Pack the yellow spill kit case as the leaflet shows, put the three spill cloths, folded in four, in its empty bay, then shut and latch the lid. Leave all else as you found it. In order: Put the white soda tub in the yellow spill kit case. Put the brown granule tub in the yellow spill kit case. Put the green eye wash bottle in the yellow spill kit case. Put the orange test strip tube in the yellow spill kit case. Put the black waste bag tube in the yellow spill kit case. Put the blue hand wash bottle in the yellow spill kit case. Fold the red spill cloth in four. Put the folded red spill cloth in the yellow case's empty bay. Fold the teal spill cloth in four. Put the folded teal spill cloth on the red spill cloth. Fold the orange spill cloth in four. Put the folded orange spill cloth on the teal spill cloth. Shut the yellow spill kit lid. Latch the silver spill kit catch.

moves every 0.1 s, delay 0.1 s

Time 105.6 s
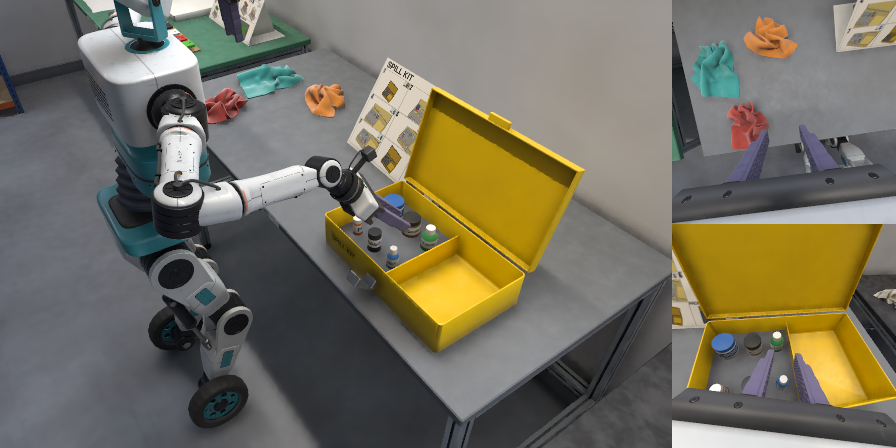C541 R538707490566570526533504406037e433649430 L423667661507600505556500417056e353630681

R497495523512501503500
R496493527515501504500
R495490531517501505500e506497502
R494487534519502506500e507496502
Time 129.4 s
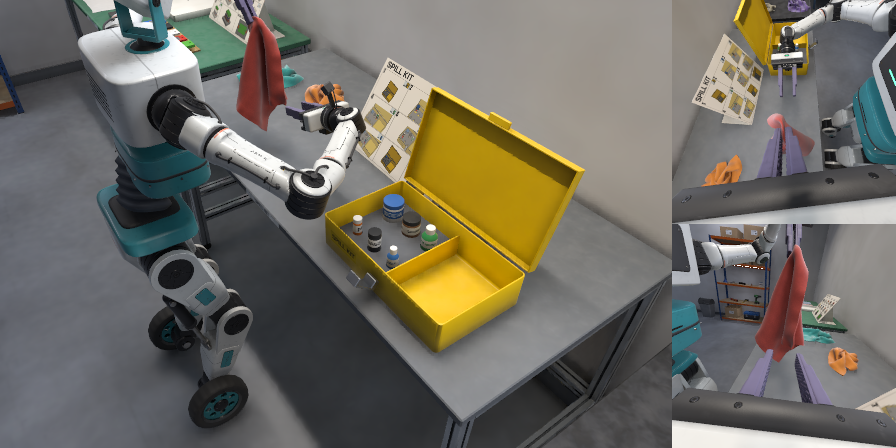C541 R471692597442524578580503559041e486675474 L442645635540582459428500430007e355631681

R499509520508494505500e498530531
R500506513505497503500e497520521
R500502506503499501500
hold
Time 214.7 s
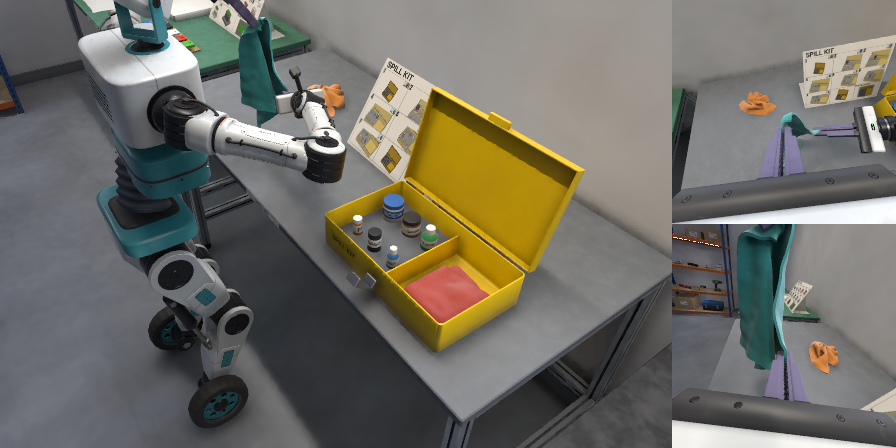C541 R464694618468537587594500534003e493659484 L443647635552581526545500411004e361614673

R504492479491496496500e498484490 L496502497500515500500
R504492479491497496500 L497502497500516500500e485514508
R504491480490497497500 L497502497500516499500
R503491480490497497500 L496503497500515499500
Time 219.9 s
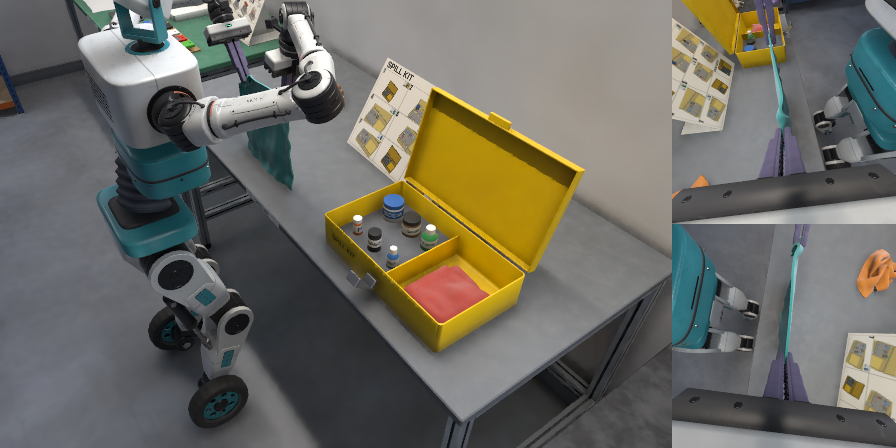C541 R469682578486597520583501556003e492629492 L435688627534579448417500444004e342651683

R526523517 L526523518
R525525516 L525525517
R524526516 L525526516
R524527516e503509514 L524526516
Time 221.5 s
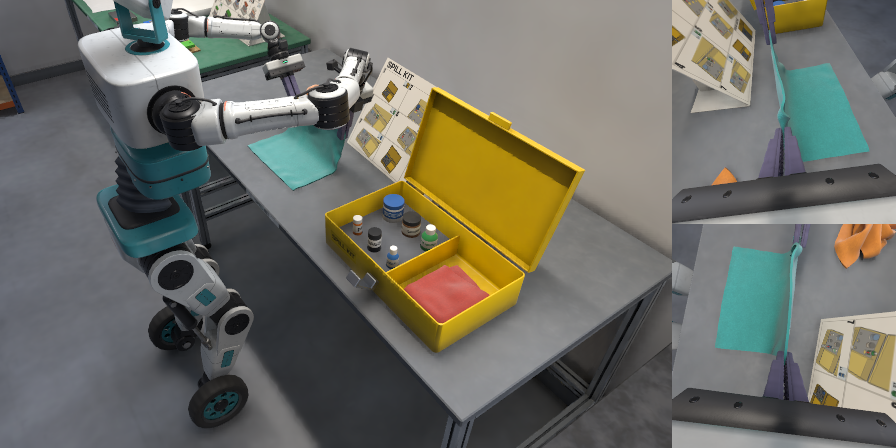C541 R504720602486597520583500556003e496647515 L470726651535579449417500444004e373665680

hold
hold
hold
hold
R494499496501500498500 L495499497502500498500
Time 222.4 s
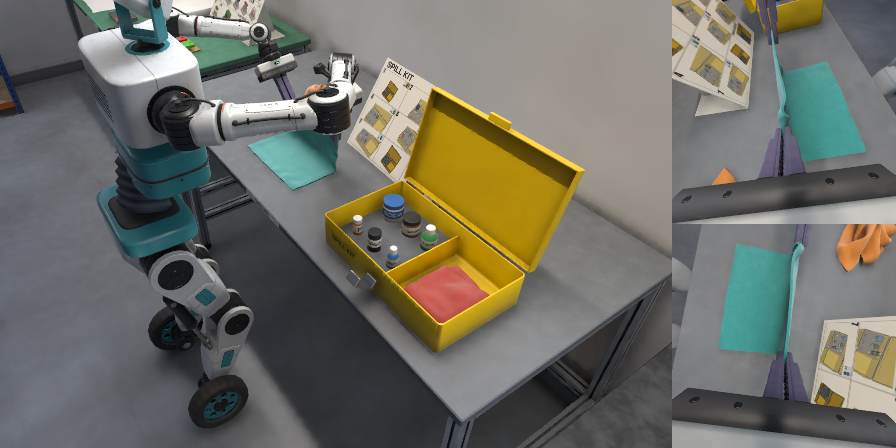C541 R498719597495597525582490556003e497646507 L465725648541579454418510444004e365664682

R474507483506500491500 L478504486507500489500
R475512483506500491500 L479508486506500489500
R476514484506499491500e497502482 L480510487506500490500
R477517485505499492500 L481512488506500491500
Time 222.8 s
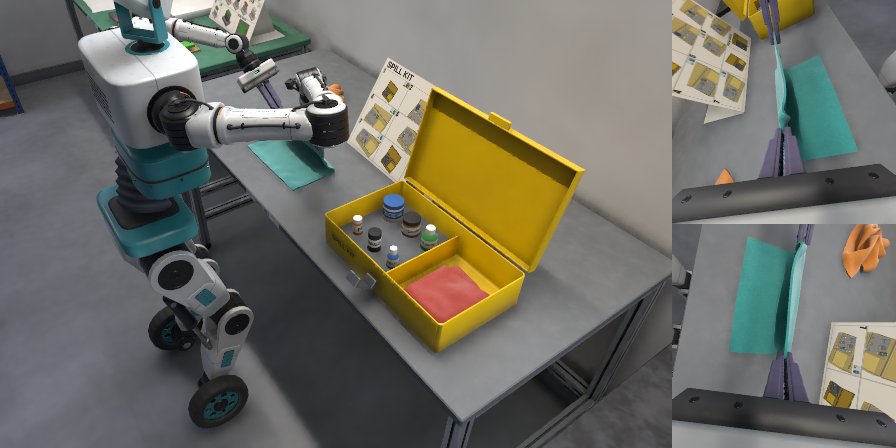C541 R487723590509593535580473554003e496646495 L456727642553575462421529446004e349664683

R479519486505500493500 L482514488506500491500
R483520488504500495500 L486514490505501493500
R486519491502500496500 L489514492503501495500e489501498
R489519493501500497500 L491515494502500496500e493501498
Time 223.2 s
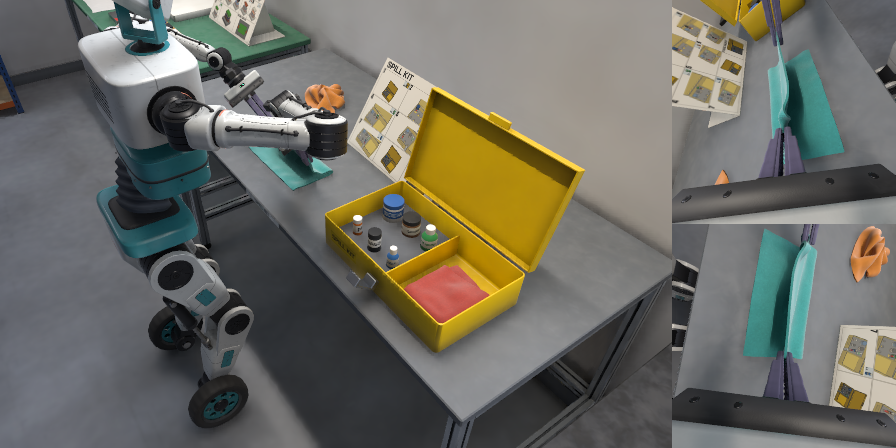C541 R478731584517590541577462552003e495650490 L449733637562572468425542450004e339665682

R490520494502500498500 L492516495502500497500
R492519494502500498500 L493515496502500498500
R493518495501500498500 L495514497
R495514496501500498500 L497511499
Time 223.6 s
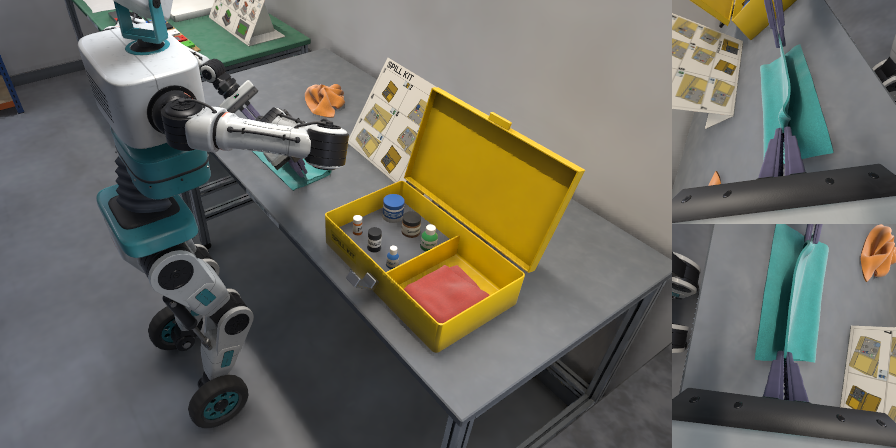C541 R474739581520588543575458551003e495656490 L446739635565570469427547451004e337666681

R497509498 L498507499
R499504499 L499503499
L499501500501500499500
R500500500
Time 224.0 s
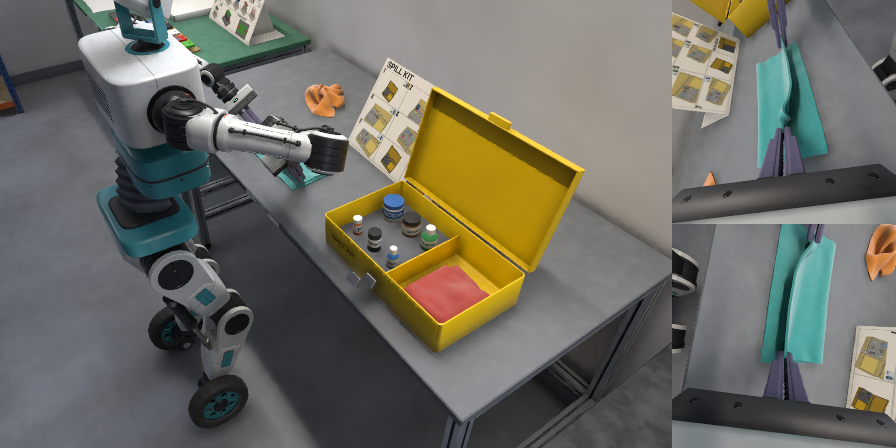C541 R473743581521587544575457550003e495660490 L445742634565570470427547451004e336668681

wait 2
R500500500
hold
L501500501
hold
L500500501
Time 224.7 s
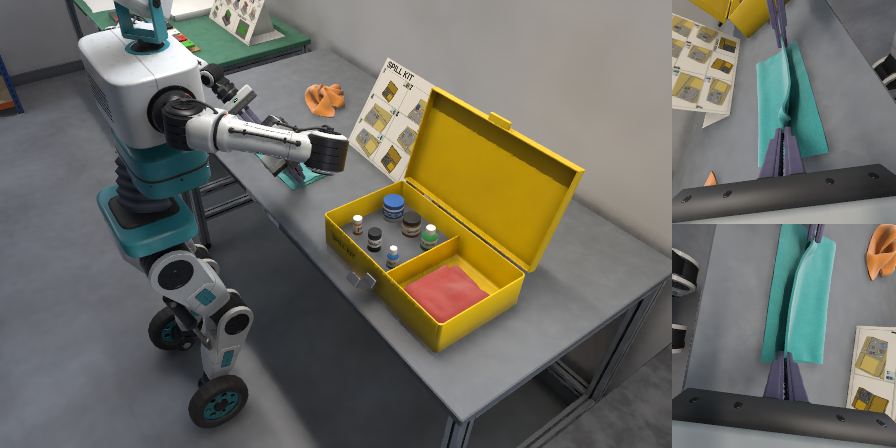C541 R473743581521587544575457550003e495660490 L445742635565570470427547451004e336668681

hold
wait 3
R500500499500500500510 L499500500499500501510
R499500499500500500507 L498499499499500502512
R498499499 L498497499499500502500
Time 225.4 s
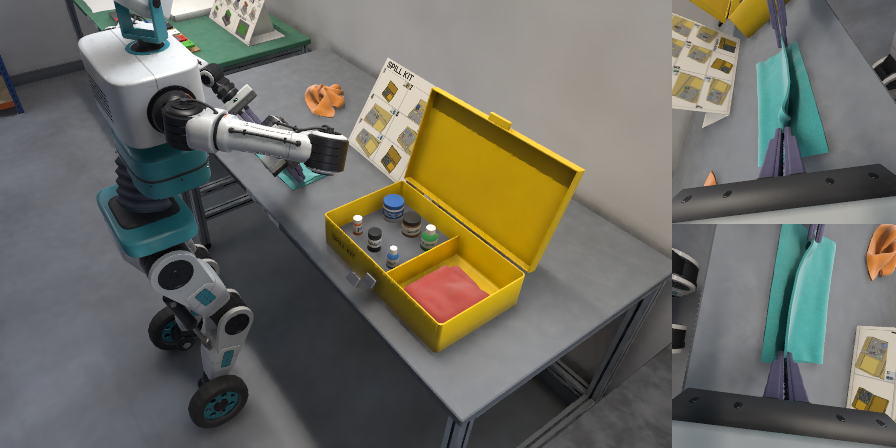C541 R473743581521587544575457550003e495660490 L445742635565570469427547451004e336668681

R498499499499500501507 L498496498498500503522
R498499499 L497497498498500503500
R498499499499500501512 L497497497498500503510
R497499498 L496497497498500503500
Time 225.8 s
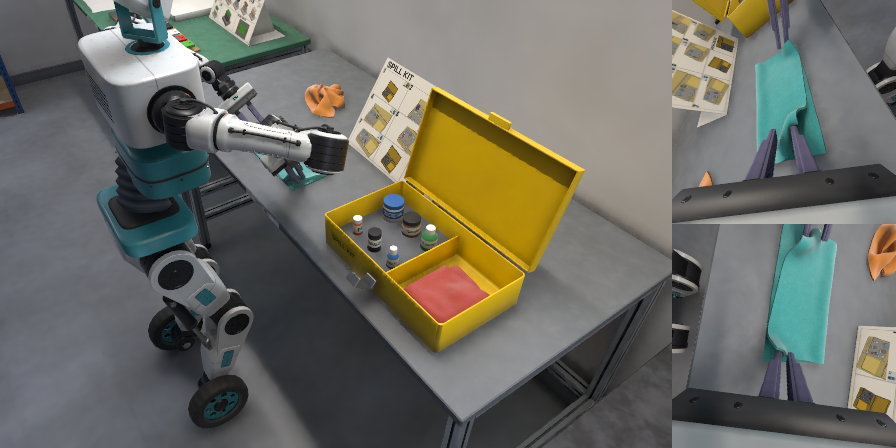C541 R472742580520588543575458551010e495660490 L444741634562572468425542450026e336667681

R497498498499500502500 L495497497498500503500
R493494495497500505500 L489496495
R489490493495500508500 L482494492499500501500
R489485492493500510500 L475488492499500502500
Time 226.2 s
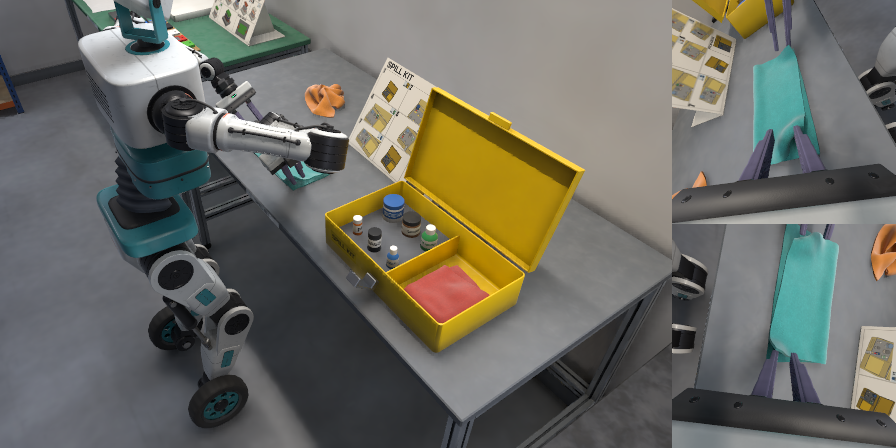C541 R470741579517590541577462552022e495658489 L441739632559573466423538448036e335665681

R491480495493501510505 L474483495498500503500
R493479502494506509500 L481481505498497505500
R495481508495510508510 L490481515498493508503
R498483512496513506500e503485521 L497481522497492510500
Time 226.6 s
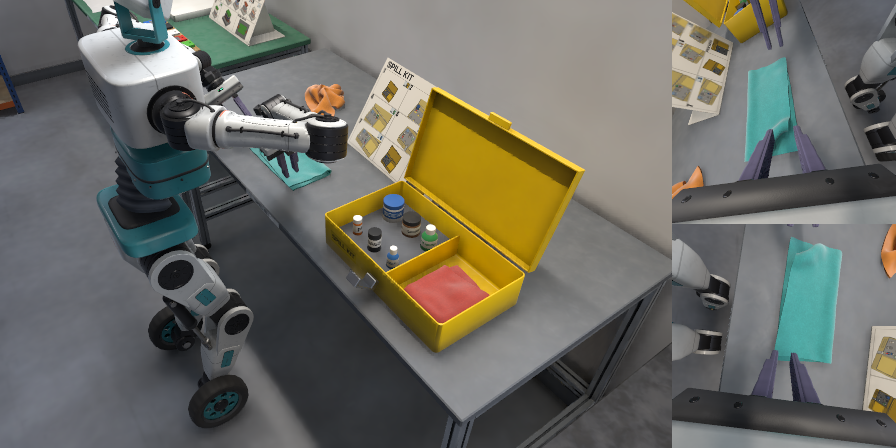C541 R466733577505595532583478552022e496651491 L431732631557575466423533446036e325660679

R499484515497515505514 L501481525497491511505
R499484516497515504500 L502481527498491510500
R499484515497515504506 L502482526498491510500
R499484515497515505500 L502482526498490510500
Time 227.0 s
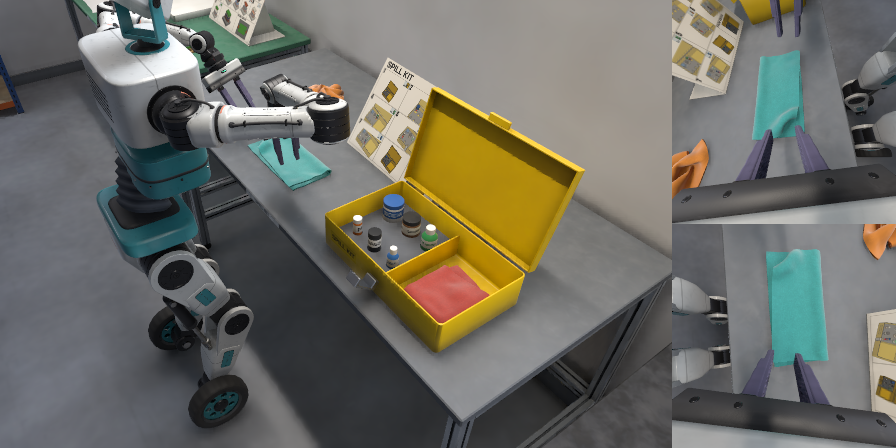C541 R465726583503597526593488533037e497646500 L430724642549582470427520434041e325657679

R499484516497515505505 L503481527499490510504
R498483516497515504500 L502482527499490511500
R498484515497515504500 L502483526498491510500
R498488512498512504500 L502486520498493507500
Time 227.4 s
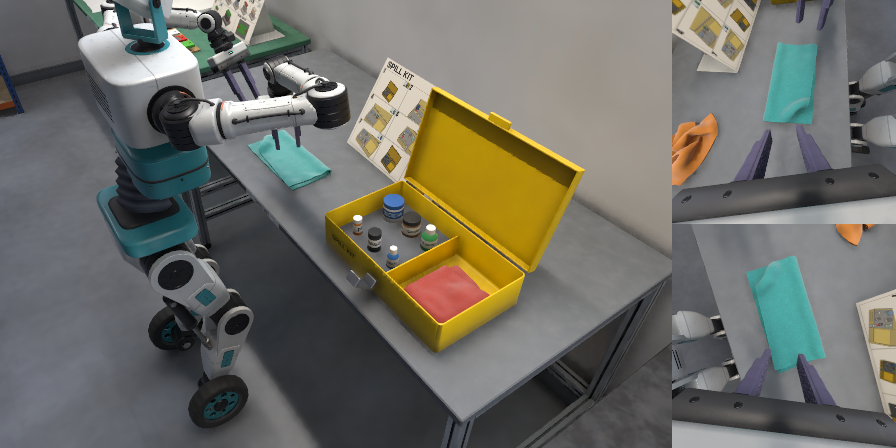C541 R465718590502598520599496511048e496642510 L431716653540588474436507424045e330656681

R499492507498507502500 L501491513499495505500
R500496503499503501500 L500496506
R500499501500501500503
L500500500
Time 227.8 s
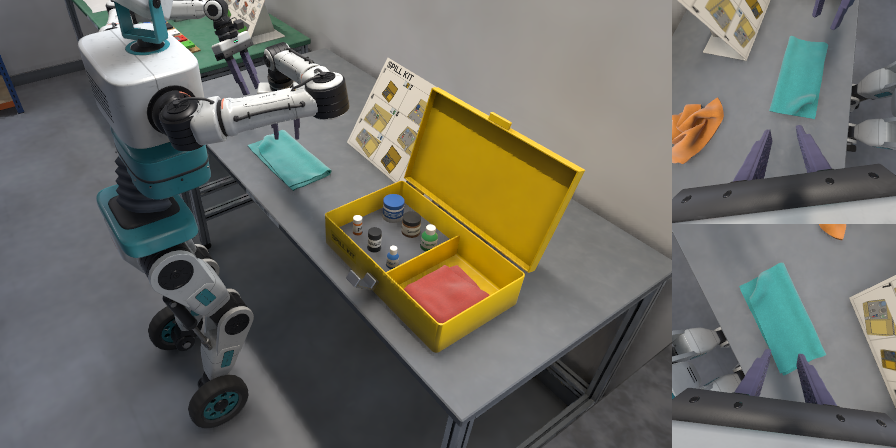C541 R464714594500599517600500499048e496640514 L432711660535590475442500419045e333655682

hold
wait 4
L500500499
hold
hold
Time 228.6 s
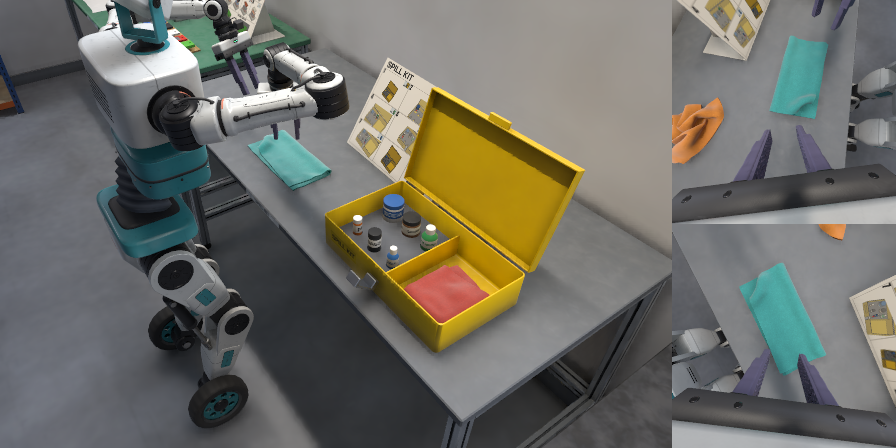C541 R464714593501599517600500499051e496640514 L431711660535590475442500419045e333655682

hold
R500503503499504501500
R500506507499508501506
R500509511498512501500
R500511513498516501511
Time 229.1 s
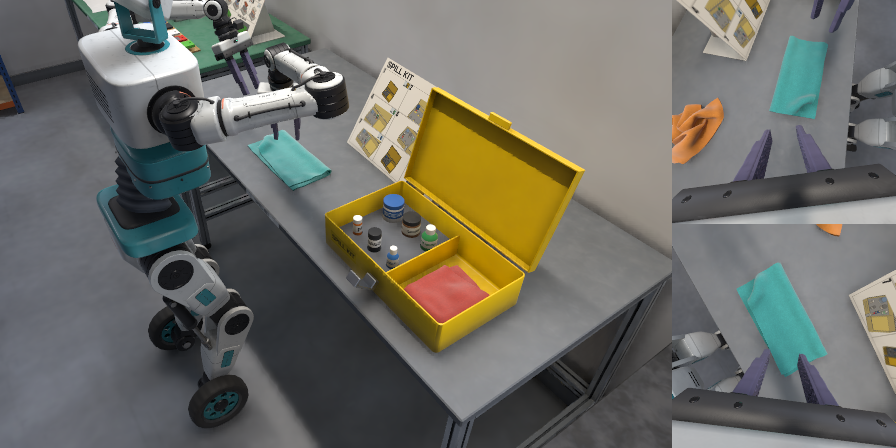C541 R464716595501599516600501493051e496641517 L432711660535590475442500419045e333655682

R499513513497517501500e496500521
R499513513497517502504 Le502496500
R499512514498517502500
R499512513498516501505
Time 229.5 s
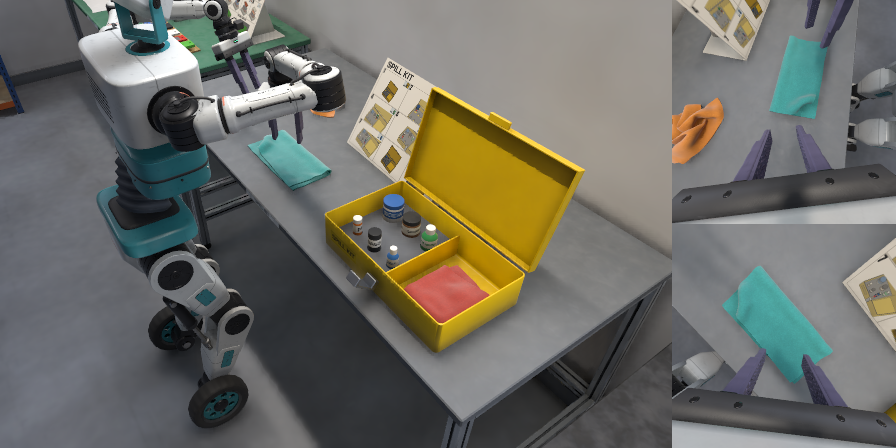C541 R464721601502599511595502468066e494642526 L432711660535590475442500419045e333655682

R499512513498516501500
R499512513497517501504
R499512513497517502500
R499512514498516502505
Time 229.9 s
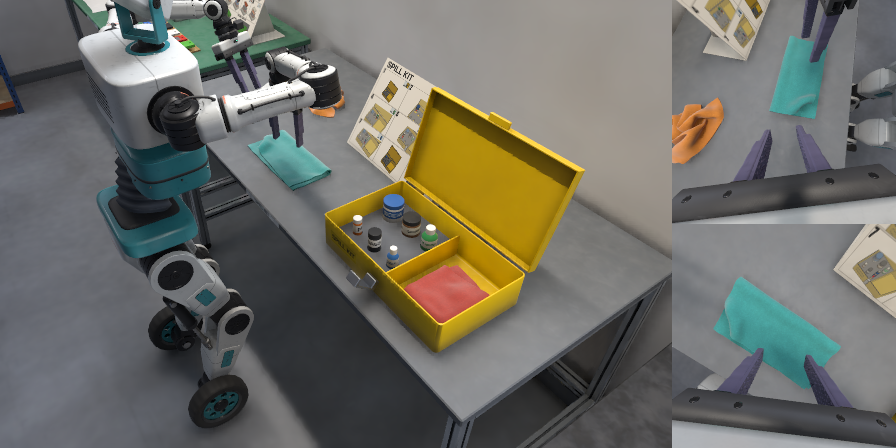C541 R463726606502600506584502445075e491645534 L432711660535590475442500419045e333654682

R499512513498516501500
R499512513498517501504
R499513512498516501500
R499516509498514501500
